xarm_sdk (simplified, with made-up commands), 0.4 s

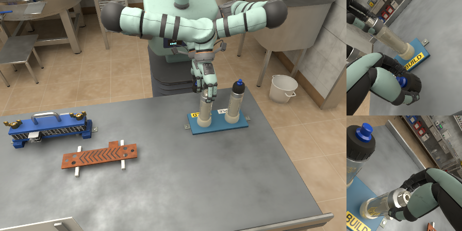R 547 2 155, -2 -5 -100, 100 1 -2, 38, tips 13 13 105, 18 64 105, 3 64 106. L 409 2 78, 0 0 -100, -99 -16 0, 34, tips 12 -15 105, 18 -62 105, 4 -61 105. Base. Camera 1145 -211 711, -68 10 -72, 17 99 -1
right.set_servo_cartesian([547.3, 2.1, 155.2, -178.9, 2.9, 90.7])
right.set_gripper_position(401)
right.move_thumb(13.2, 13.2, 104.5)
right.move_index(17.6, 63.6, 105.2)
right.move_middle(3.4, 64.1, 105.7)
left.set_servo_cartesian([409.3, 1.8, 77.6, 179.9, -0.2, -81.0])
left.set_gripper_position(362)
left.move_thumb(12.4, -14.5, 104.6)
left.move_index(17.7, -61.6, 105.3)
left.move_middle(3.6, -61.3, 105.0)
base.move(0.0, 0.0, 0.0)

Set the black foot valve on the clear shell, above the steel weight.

right.set_servo_cartesian([547.3, 1.9, 157.3, -179.0, 2.7, 91.3])
right.set_gripper_position(456)
right.move_thumb(13.3, 10.2, 104.7)
right.move_index(17.9, 66.7, 105.3)
right.move_middle(3.3, 67.5, 105.8)
left.set_servo_cartesian([409.4, 1.7, 77.7, 179.9, -0.3, -81.0])
left.set_gripper_position(198)
left.move_thumb(13.3, -29.3, 102.3)
left.move_index(17.0, -53.2, 103.3)
left.move_middle(3.3, -55.1, 103.2)
base.move(0.0, -0.1, 0.0)
